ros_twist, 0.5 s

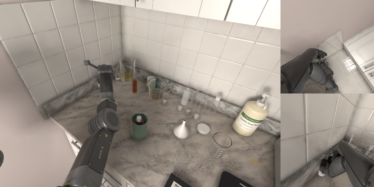R 827 -256 1005, 39 38 -84, 90 -35 26, 21, tips 15 22 125, 15 72 126, 7 44 74, -10 40 66, -22 39 59. L 427 22 1299, 30 -95 7, -95 -30 4, 96, tips 15 12 123, 21 -106 124, 4 -106 125, -13 -107 122, -28 -104 102. Camera -18 -363 1516, 77 -15 -62, -16 -99 3

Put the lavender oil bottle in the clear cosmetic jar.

right_twist: {linear: {x: 0.006, y: 0.006, z: -0.020}, angular: {x: 0.00, y: 0.00, z: 0.00}}
right_gripper: {position: 0.018}
right_thumb: {thumb_x: 0.000, thumb_y: 0.003, thumb_z: 0.000}
right_index: {index_x: 0.000, index_y: -0.002, index_z: 0.000}
right_middle: {middle_x: 0.000, middle_y: 0.000, middle_z: 0.000}
right_ring: {ring_x: 0.000, ring_y: 0.000, ring_z: 0.000}
right_little: {little_x: 0.000, little_y: 0.000, little_z: 0.000}
left_twist: {linear: {x: 0.000, y: 0.000, z: 0.000}, angular: {x: 0.00, y: 0.00, z: 0.00}}
left_gripper: {position: 0.096}
left_thumb: {thumb_x: 0.000, thumb_y: 0.000, thumb_z: 0.000}
left_index: {index_x: 0.000, index_y: 0.000, index_z: 0.000}
left_middle: {middle_x: 0.000, middle_y: 0.000, middle_z: 0.000}
left_ring: {ring_x: 0.000, ring_y: 0.000, ring_z: 0.000}
left_little: {little_x: 0.000, little_y: 0.000, little_z: 0.000}
